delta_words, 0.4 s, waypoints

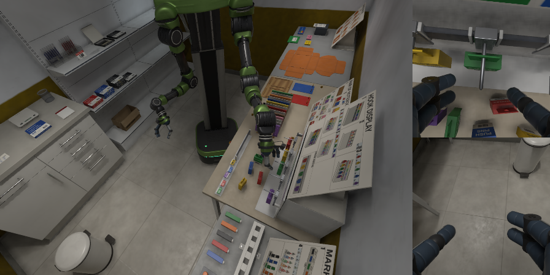R -437 1005 872, -18 77 -61, -96 0 28, 64, tips 0 -41 145, 12 40 146, -12 40 146. L 244 845 506, 36 92 -19, -49 1 -87, 63, tips 0 41 145, 12 -40 146, -12 -40 146. Base. Camera 996, -9 77 63, 99 12 0

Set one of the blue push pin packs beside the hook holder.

R right 1 away 1 open 1t500500500i500500500m500500500 L left 30 up 12 away 17 tipaway 0 open 1t500500500i500500500m500500500 B500500500
